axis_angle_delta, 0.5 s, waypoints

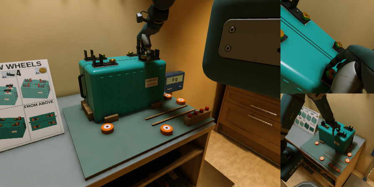R 566 -123 268, -3 1 -100, 96 -27 -4, 44, tips 15 6 124, 15 87 125, 7 44 74. Base. Camera 57 334 399, 69 -60 -41, -65 -76 1

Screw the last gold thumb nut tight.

position: -0.3 -2.1 -0.1; rotation: 0.00 0.00 -1.00 2.0; gripper: 4.4; thumb: 0.0 0.0 0.0; index: 0.0 -0.2 0.1; middle: 0.0 0.0 0.0
base: 0.0 0.0 0.0
